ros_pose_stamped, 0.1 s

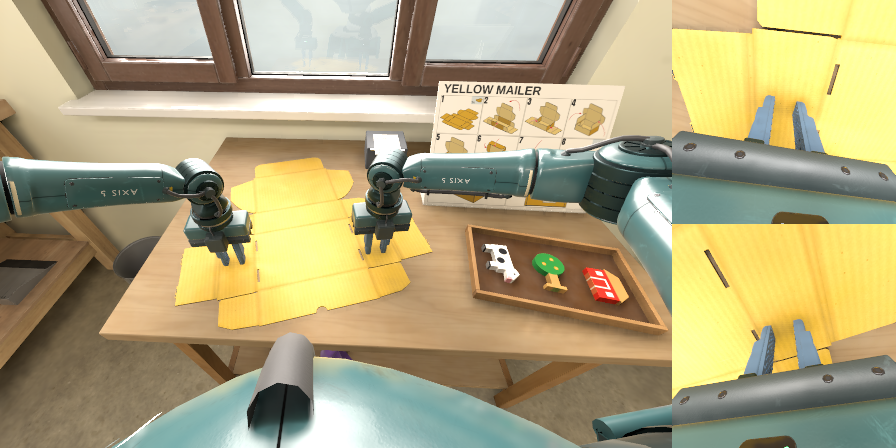R 484 -154 775, 0 0 -100, -3 -100 0, 24. L 496 160 775, 0 0 -100, -3 -100 0, 23. Base. Head -8 46. Camera 108 -11 1258, 69 -10 -72, -14 -99 0
right_pose: {position: {x: 0.4836, y: -0.1543, z: 0.7751}, orientation: {x: -1.000, y: 0.015, z: -0.001, w: 0.002}}
right_gripper: {position: 0.0239}
left_pose: {position: {x: 0.4960, y: 0.1601, z: 0.7750}, orientation: {x: 1.000, y: -0.015, z: -0.001, w: 0.002}}
left_gripper: {position: 0.0235}
base: {forward: 0.0000, left: 0.0000, turn_left: 0.000}
head: {pan: -0.140, tilt: 0.805}

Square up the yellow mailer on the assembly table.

right_pose: {position: {x: 0.4642, y: -0.1496, z: 0.7711}, orientation: {x: -0.999, y: 0.046, z: 0.003, w: 0.002}}
right_gripper: {position: 0.0238}
left_pose: {position: {x: 0.4996, y: 0.1636, z: 0.7720}, orientation: {x: 0.999, y: -0.041, z: -0.001, w: 0.002}}
left_gripper: {position: 0.0237}
base: {forward: -0.0001, left: 0.0000, turn_left: 0.000}
